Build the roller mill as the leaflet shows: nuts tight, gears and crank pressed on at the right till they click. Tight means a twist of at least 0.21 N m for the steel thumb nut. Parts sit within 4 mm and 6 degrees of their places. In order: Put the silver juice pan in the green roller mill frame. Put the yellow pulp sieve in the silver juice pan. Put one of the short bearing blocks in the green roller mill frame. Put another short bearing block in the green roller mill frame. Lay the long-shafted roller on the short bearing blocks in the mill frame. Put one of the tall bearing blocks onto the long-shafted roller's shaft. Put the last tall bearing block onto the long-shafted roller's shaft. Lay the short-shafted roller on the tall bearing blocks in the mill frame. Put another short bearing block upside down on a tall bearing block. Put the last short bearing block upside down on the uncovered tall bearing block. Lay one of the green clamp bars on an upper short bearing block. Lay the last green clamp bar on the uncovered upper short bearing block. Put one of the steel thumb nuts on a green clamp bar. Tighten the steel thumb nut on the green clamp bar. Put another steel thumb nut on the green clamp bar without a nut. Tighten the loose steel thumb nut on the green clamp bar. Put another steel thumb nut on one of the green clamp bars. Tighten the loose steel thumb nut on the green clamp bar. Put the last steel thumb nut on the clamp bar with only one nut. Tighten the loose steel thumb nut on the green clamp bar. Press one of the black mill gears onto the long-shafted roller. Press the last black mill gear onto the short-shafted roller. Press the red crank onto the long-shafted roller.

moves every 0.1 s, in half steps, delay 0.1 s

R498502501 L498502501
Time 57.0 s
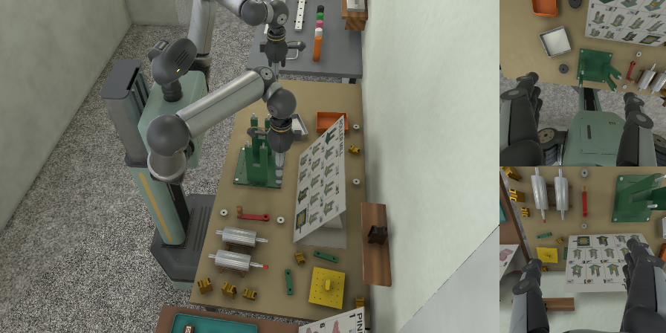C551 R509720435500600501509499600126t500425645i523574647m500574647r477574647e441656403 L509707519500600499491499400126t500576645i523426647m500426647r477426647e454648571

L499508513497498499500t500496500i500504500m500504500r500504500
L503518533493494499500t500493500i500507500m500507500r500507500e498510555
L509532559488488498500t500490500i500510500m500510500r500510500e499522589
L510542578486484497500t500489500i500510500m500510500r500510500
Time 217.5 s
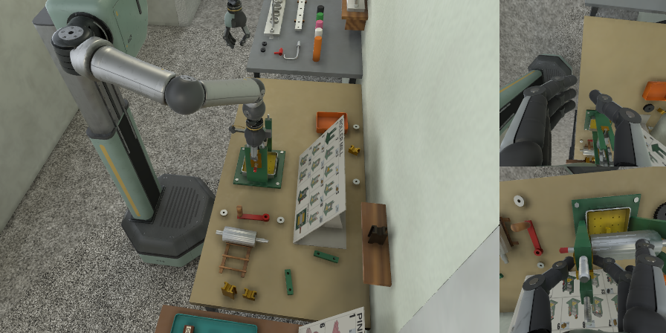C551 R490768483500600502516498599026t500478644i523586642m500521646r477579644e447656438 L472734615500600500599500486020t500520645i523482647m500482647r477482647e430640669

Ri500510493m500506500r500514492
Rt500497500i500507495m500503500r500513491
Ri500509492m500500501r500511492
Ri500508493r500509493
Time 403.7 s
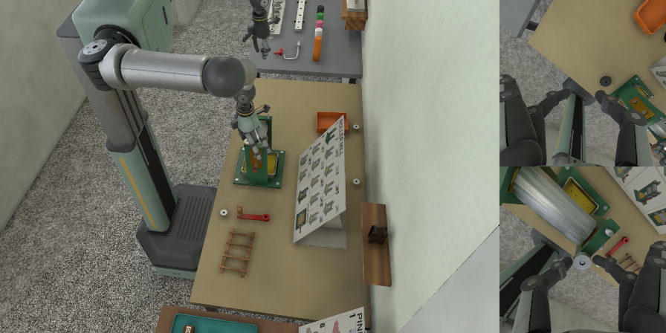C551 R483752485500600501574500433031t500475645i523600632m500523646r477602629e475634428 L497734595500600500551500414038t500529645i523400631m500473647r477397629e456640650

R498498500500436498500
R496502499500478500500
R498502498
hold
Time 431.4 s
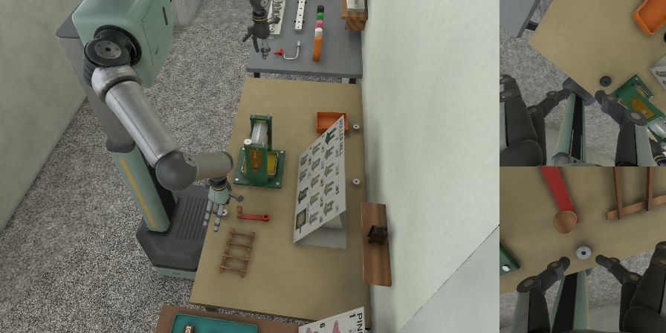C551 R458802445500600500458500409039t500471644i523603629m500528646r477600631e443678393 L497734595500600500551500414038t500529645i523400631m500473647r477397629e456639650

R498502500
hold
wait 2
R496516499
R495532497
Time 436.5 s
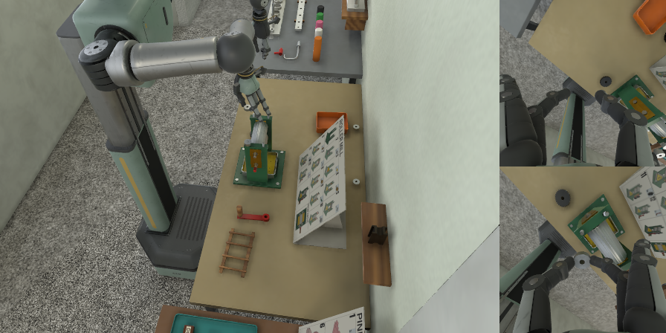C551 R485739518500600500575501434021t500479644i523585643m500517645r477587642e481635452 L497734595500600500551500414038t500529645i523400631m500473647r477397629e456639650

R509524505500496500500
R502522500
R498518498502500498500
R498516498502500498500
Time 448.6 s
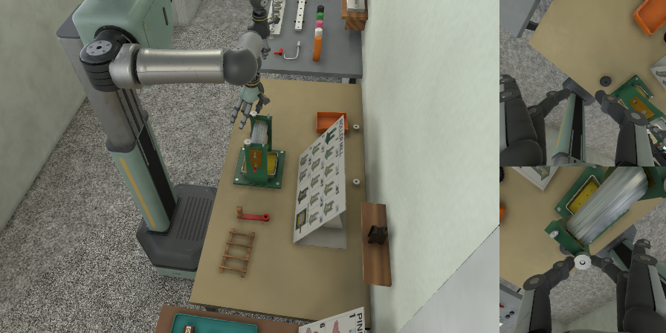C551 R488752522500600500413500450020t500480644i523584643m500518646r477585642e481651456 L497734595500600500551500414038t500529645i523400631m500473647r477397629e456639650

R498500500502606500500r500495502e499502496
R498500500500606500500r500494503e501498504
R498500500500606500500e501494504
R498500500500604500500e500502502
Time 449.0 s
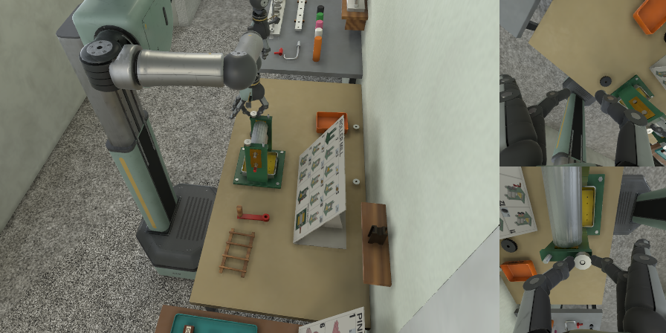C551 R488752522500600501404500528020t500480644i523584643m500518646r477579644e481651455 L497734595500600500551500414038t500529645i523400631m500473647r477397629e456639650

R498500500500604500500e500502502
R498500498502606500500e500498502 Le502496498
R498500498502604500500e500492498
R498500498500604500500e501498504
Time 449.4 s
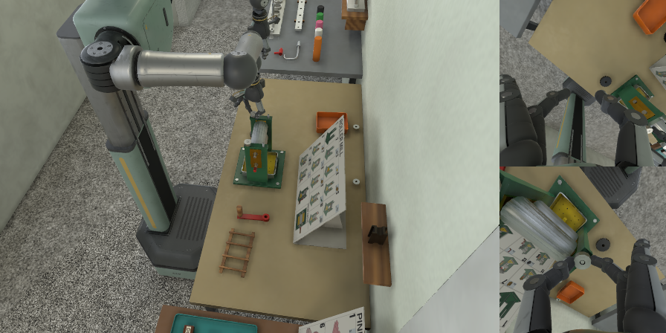C551 R488752522500600501452500588020t500480644i523584643m500518646r477578645e481651455 L497734595500600500551500414038t500529645i523400631m500473647r477397629e456639650

R498500500500606500500e501494506
R498498498500604500500e500498502
R498500498502604500500e499504496
R498500498502604500500e499500496
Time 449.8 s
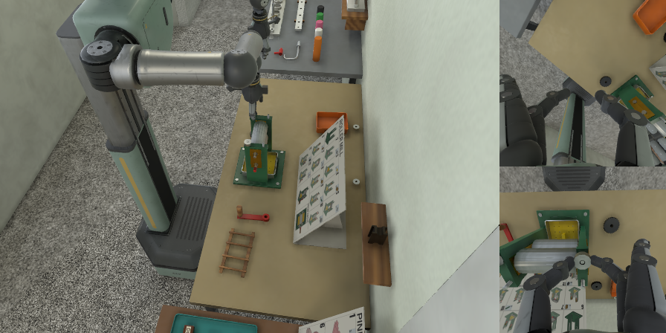C551 R488752522500600500529500596020t500480644i523584643m500518646r477578645e481651456 L497734595500600500551500414038t500529645i523400631m500473647r477397629e456639650

R496500499500606500500e500506500
R496500499500606500500e500498500
R498498498500596500500e500498500
R498500498500560500500
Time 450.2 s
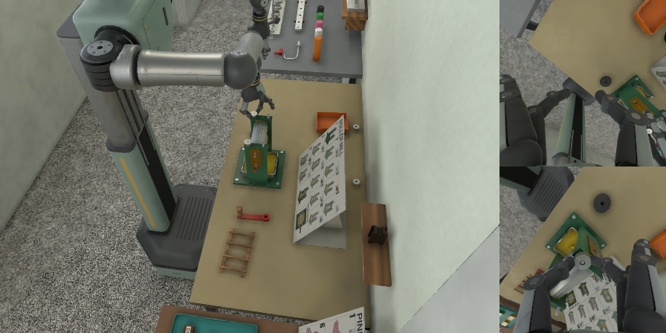C551 R488752522500600500587500549020t500480644i523584643m500518646r477578645e481652456 L497734595500600500551500414038t500529645i523400631m500473647r477397629e456639650

R496500499502522500500
hold
hold
R498498500500498500500t500510496i500503498m500484494
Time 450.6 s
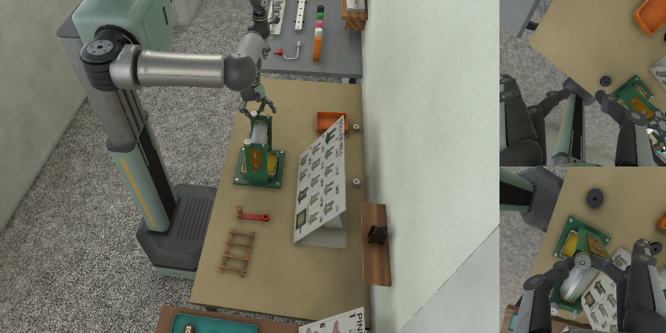C551 R488752522500600501592500540020t500480644i523584643m500518646r477578645e481652455 L497734595500600500551500414038t500529645i523400631m500473647r477397629e456639650

Rt500504499i500501499m500494498
R498500498500498500500t500499500i500501500m500501500
R498500498500490500500
R498500498500456500500t500499500i500502499
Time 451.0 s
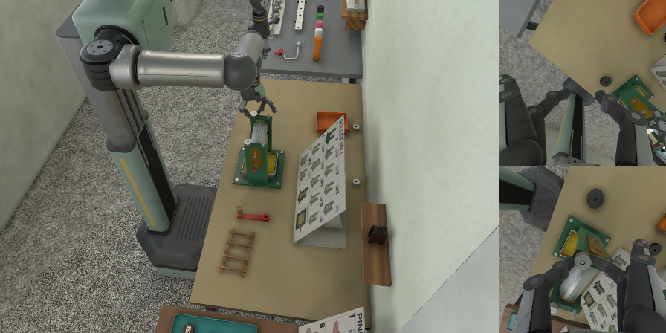C551 R488752522500600501590500543024t500478645i523583644m500520646r477578645e481652455 L497734595500600500551500414038t500529645i523400631m500473647r477397629e456639650

R498500498500420498500t500499500m500501500e501470508
R498500498500400498500t500497500i500504498m500503500r500504498
R498502498498396500500m500503500
R497502496498396500500r500504498
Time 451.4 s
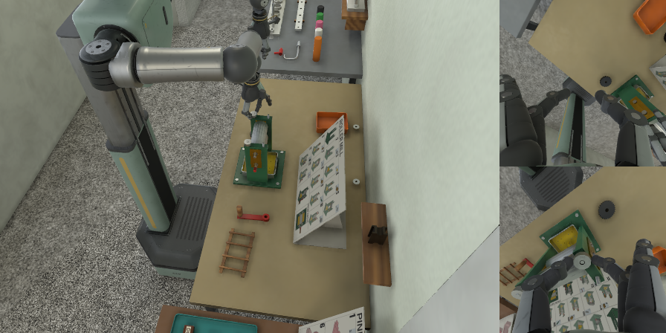C551 R488752522500600500542500591029t500476645i523586642m500522646r477581644e481646458 L497734595500600500551500414038t500529645i523400631m500473647r477397629e456639650

R500500498500396500500i500507495r500509495e500462512
R498500498500396500500i500509494r500513492
R498500498500394500500i500514490r500515490
R498502498500396500500m500501500r500512491e497466517
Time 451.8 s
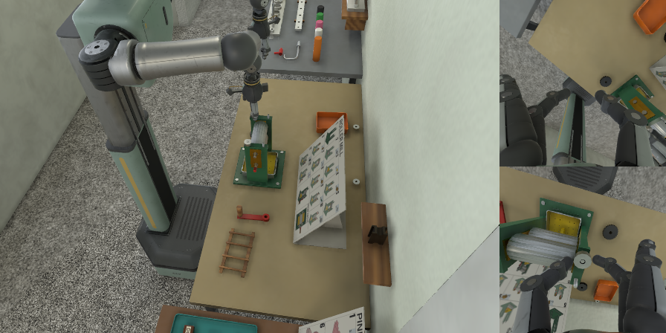C551 R488752522500600500465500594030t500475645i523593638m500523646r477593637e481639461 L497734595500600500551500414038t500529645i523400631m500473647r477397629e456639650

R499502496500396500500i500506495r500509493
R497500496500394500500i500504497
R498500498500394500500i500504497
R498500498500394500500i500507494e497482507
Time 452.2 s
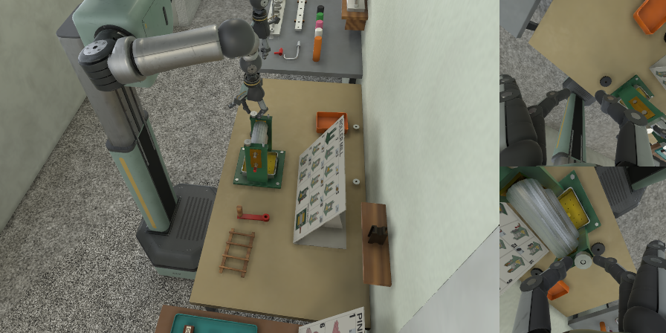C551 R488752522500600501409500541031t500475645i523598633m500524646r477602630e480632465 L497734595500600500551500414038t500529645i523400631m500473647r477397629e456639650

R498500498500394498500i500504496r500501499e500498498
R498502498500396500500i500502498e500500500
R498502498500396500500i500501499e500500500
R498502498500394500500e500500500
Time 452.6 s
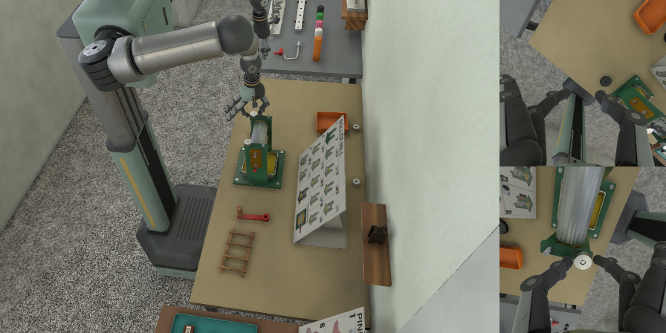C551 R488752522500600501407500464031t500475645i523602630m500524647r477602629e480632465 L497734595500600500551500414038t500529645i523400631m500473647r477397629e456639650

R496502499500394500500e500500500
R498500498500394498500e501504496
R498500498500396498500
R498502498500396500500e500500500
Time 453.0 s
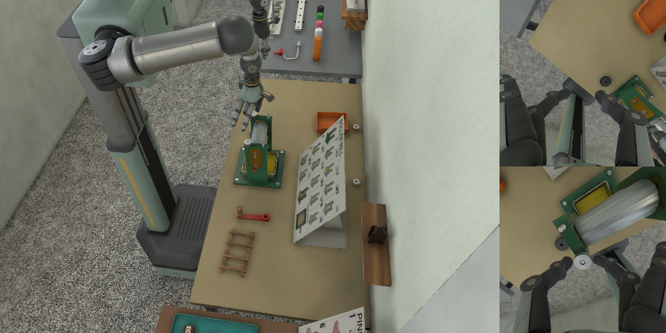C551 R488752522500600501461501408031t500475645i523603629m500524647r477603629e480631466 L497734595500600500551500414038t500529645i523400631m500473647r477397629e456639650

R498502500500394500500e500502500
R498502498500396500500e500500500
R498500498500394500500e501504496
R498500498500396500500e500500500
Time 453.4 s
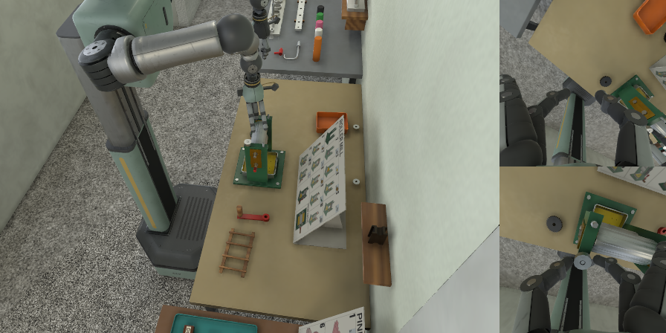C551 R488752522500600501539501408031t500475645i523603629m500524647r477603629e480632465 L497734595500600500551500414038t500529645i523400631m500473647r477397629e456639650

R498502498500396500500e500500500
R498502498500396498500e499494504
R498500498500402498500
R498500498500438500500
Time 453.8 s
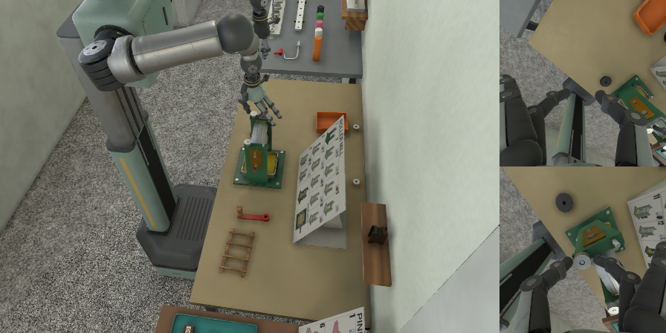C551 R488752522500600501592500461031t500475645i523603629m500524647r477603629e480630467 L497734595500600500551500414038t500529645i523400631m500473647r477397629e456639650

hold
R497502496500498500500
hold
hold
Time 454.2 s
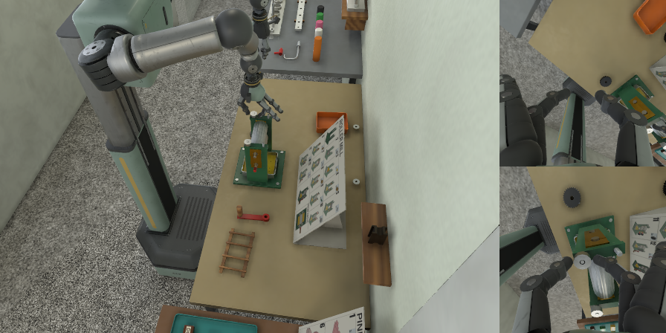C551 R488752522500600501595500470031t500475645i523603629m500524647r477603629e479629467 L497734595500600500551500414038t500529645i523400631m500473647r477397629e456639650

hold
Rt500503500m500497500
R498500498500502500500t500504500m500495500
R498500498500504500500t500504500
R498502498500510500500t500504500m500495500
R498502498500544500500t500501500m500498500
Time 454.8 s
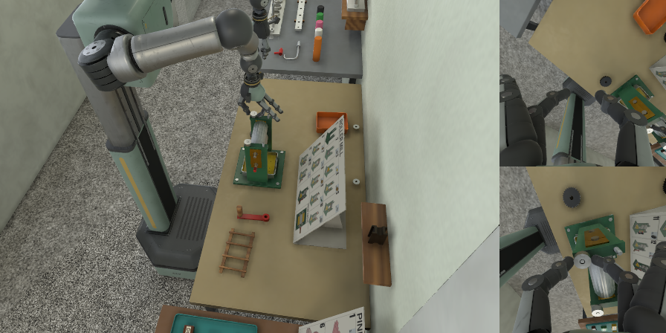C551 R488752522500600500595501468024t500478645i523603629m500520647r477603629e479629467 L497734595500600500551500414038t500529645i523400631m500473647r477397629e456639650

R498502500500580500500t500506498i500497503m500491497r500497503
R498502500502598500500t500511496i500494505m500482493r500494505
R498500498502602500500t500514495i500494505m500478491r500494505
R498500498500606500500i500494505m500479491r500494505
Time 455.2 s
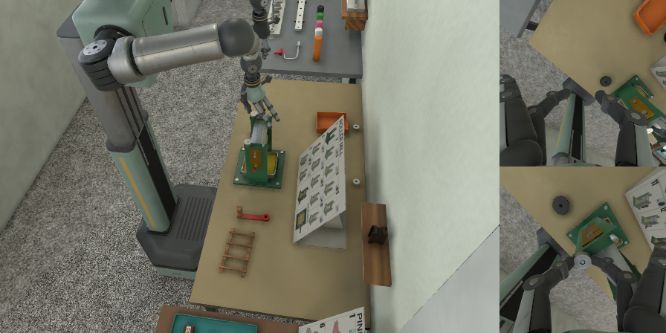C551 R488752522500600501560501420021t500479644i523599632m500518646r477599632e481636462 L497734595500600500551500414038t500529645i523400631m500473647r477397629e456639650

R498500500500606500500t500515495i500494505m500478491r500494505
R498500500500606500500i500494505m500479491r500493505
R498500500500606500500i500494504r500493505
R498500500500606500500i500496503m500478491
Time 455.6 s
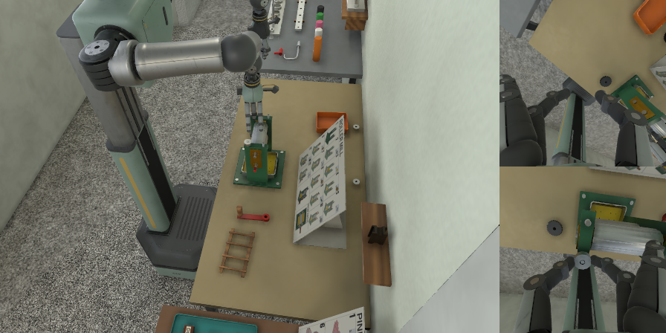C551 R488752522499600501484501401020t500480644i523592638m500518646r477592638e481644458 L497734595500600500551500414038t500529645i523400631m500473647r477397629e456639650

R498500500500604500500i500497502r500495503e500526490
R498500500500604500500i500497502
R498500500500604500500i500499501
R498500500502604500500i500499501r500497502
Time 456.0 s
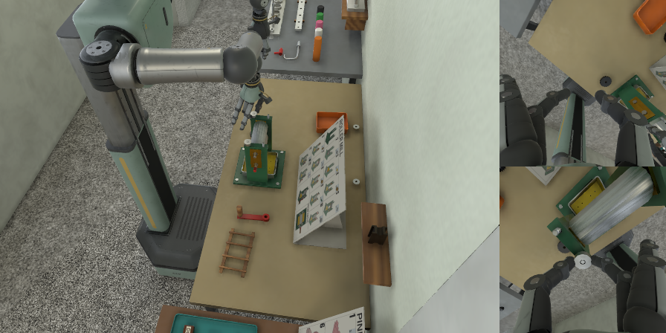C551 R488752522500600501418500442021t500480644i523588640m500518646r477586642e481651456 L497734595500600500551500414038t500529645i523400631m500473647r477397629e456639650

R498500498500604498500e500502500
R498500498500606500500i500500499r500497501
R498500500500604500500i500501499r500499500e501492504
R498500500500606500500i500499500
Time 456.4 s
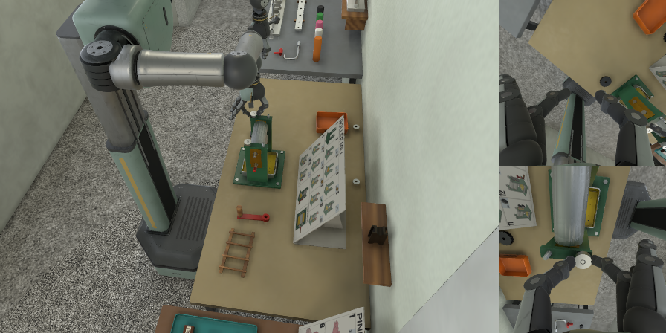C551 R488752522500600501402500518020t500480645i523587641m500518646r477583643e481652455 L497734595500600500551500414038t500529645i523400631m500473647r477397629e456639650

R498500500500604500500i500495503r500497501e501496504
R498500498502606500500e500498498
R496500499500606500500e500494502 Le500502500
R498500500500606500500i500498501r500497501e501496504
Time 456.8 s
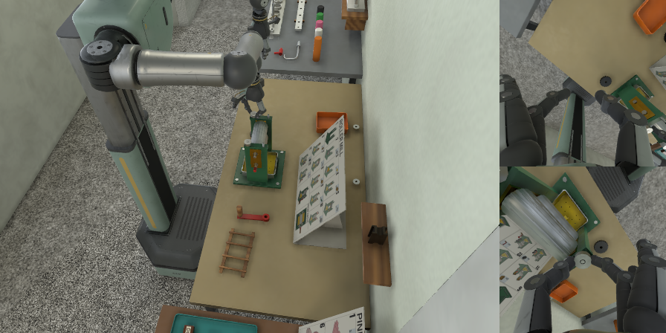C551 R488752522500600501444499583021t500480645i523584643m500518647r477580644e481651455 L497734595500600500551500414038t500529645i523400631m500473647r477397629e456639650

R498500500500604500500e500496502
R498500498502604500500e500500498
R496500499502604500500e499506496
R498500500500606500500i500499500e501498504
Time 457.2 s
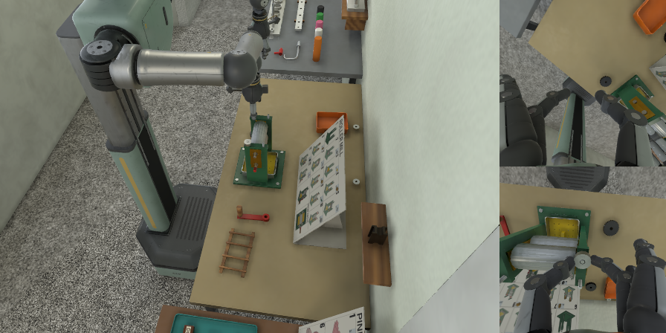C551 R488752522500600501519499598021t500480645i523582644m500518647r477578645e481652455 L497734595500600500551500414038t500529645i523400631m500473647r477397629e456638650

R498500500500606500500
R498500500500606500500i500498501e500498500
R498500498502598500500i500497501e500496498
R496500501500560500500 Le502500498
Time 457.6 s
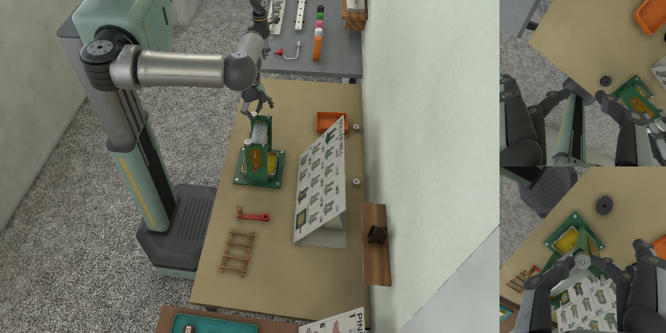C551 R488752522500600500583500555020t500480645i523581644m500518646r477578645e481652455 L497734595500600500551500414038t500529645i523400631m500473647r477397629e456639650

R498500500500522500500e500502500
hold
hold
Rt500511496m500483493
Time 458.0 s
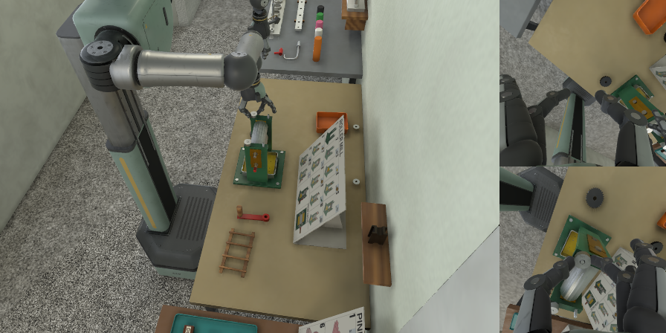C551 R488752522500600500592500539020t500480645i523578645m500518646r477578645e481652455 L497734595500600500551500414038t500529645i523400631m500473647r477397629e456639650

R496500499500498500500t500504499m500494498
R496500499500496500500t500499500m500501500
R498500498500490500500
R498500498500456500500t500499500
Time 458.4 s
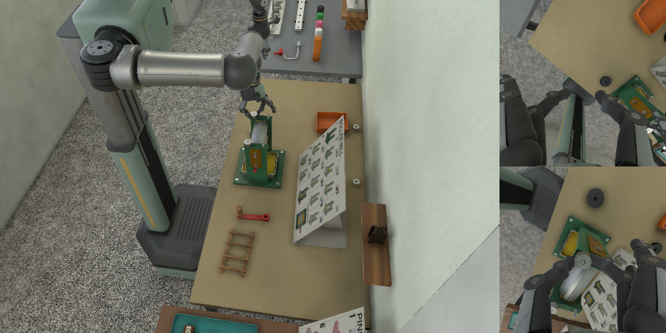C551 R488752522500600500590500543024t500478645i523578645m500520647r477578645e481652455 L497734595500600500551500414038t500529645i523400631m500473647r477397629e456639650

R498500498500420500500t500499500m500500499
R498500498500400500500t500497500m500502500e502466512
R498502498500396500500t500496500m500504500
R497502496500396500500t500496500
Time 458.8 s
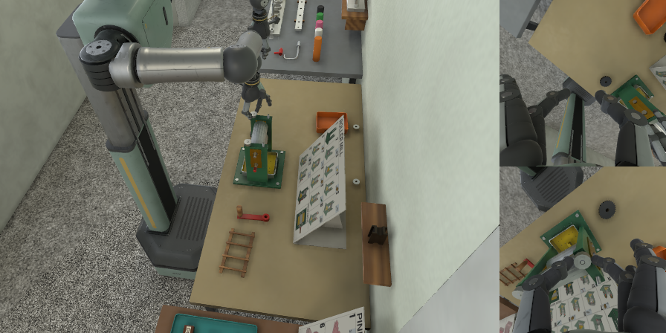C551 R488752522500600500543500590028t500476645i523578645m500522647r477578645e481646458 L497734595500600500551500414038t500529645i523400631m500473647r477397629e456639650

R497502496500394500500t500498500i500507497r500507497
R500500498500394498500t500500499i500514492r500516491e498462516
R498500498500394498500t500501500i500514492r500516491
R498500498500396500500i500513491r500515490
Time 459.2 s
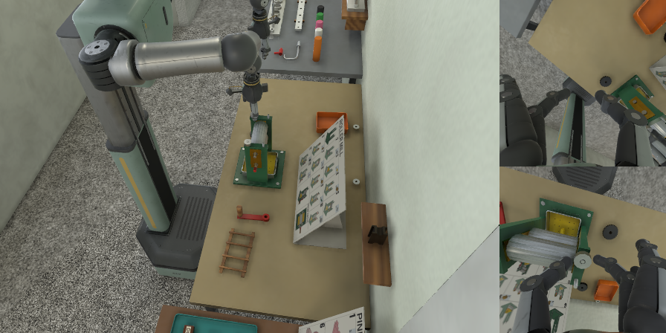C551 R488752522501600500465500594032t500474645i523589639m500524647r477590638e481639461 L497734595500600500551500414038t500529645i523400631m500473647r477397629e456638650

R498502498500396500500i500511492r500510492e495468521
R499502496500394500500i500509493r500508494
R498500498500394500500i500506495
R498500498500396500500i500504497e497486509
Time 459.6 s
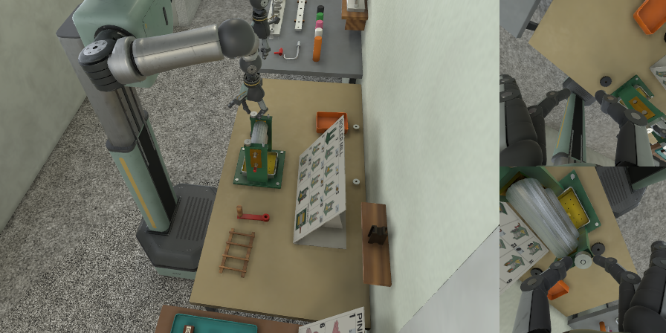C551 R488752522500600501408500540032t500475645i523600631m500524647r477602630e480632465 L497734595500600500551500414038t500529645i523400631m500473647r477397629e456639650

R498500498500396500500e500500500
R498502498500394500500e500500500
R498502498500394498500e500502500
R498500498500394498500e500500500
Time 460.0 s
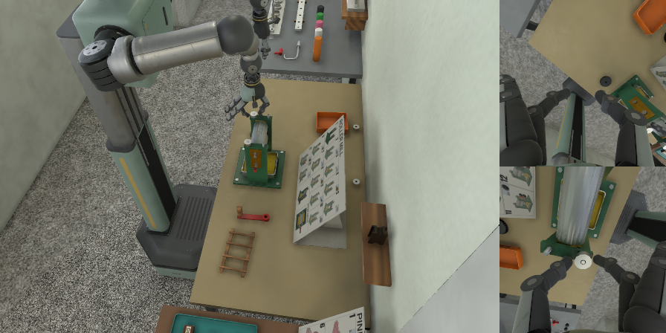C551 R488752522500600501407500463032t500475645i523603629m500524647r477602630e480632465 L497734595500600500551500414038t500529645i523400631m500473647r477397629e456639650

R498500498500396500500e500500500
R498500498500396500500r500500499e500502500
R498502498500396500500e500500500
R498502498500394500500r500501499e501506496
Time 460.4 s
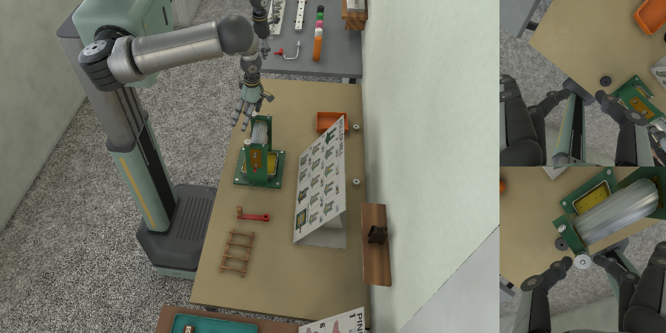C551 R488752522500600501461501408032t500475645i523603629m500524647r477600631e480632465 L497734595500600500551500414038t500529645i523400631m500473647r477397629e456639650

R498502498500394500500e500500500
R498502498500394498500r500503498e500498500
R498500498500396498500r500503497e500500500
R496500499500396500500r500502498e500498500
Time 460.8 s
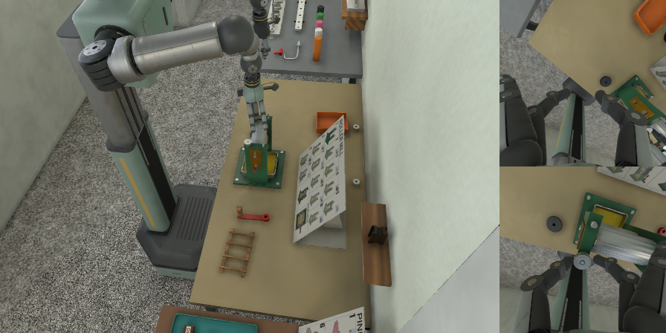C551 R488752522500600501539501408032t500475645i523603629m500524647r477601630e480632465 L497734595500600500551500414038t500529645i523400631m500473647r477397629e456639650

R498500498500394500500e500502500
R498500498500396500500
R498502498500402500500
R498502498500440500500
